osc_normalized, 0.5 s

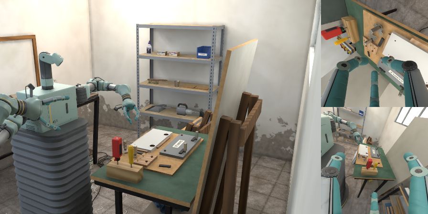R 370 -269 462, 19 94 -29, 96 -25 -17, 142, tips 0 -82 147, 71 41 147, -71 41 147. L 306 414 197, 55 -48 -68, -55 40 -73, 36, tips 0 29 146, 21 -12 146, -21 -12 146. Base. Camera 1343 -1160 859, -44 85 -29, 88 47 1

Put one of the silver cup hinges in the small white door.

[0.019, -0.131, 0.001, 0.000, 0.000, 0.000, -1.00, 0.000, 0.000, 0.000, 0.000, 0.000, 0.000, 0.000, 0.000, 0.000, 0.029, -0.144, -0.116, 0.447, 0.018, -0.386, 0.44, 0.000, 0.000, 0.000, 0.000, 0.000, 0.000, 0.000, 0.000, 0.000, 0.000, 0.000, 0.000]
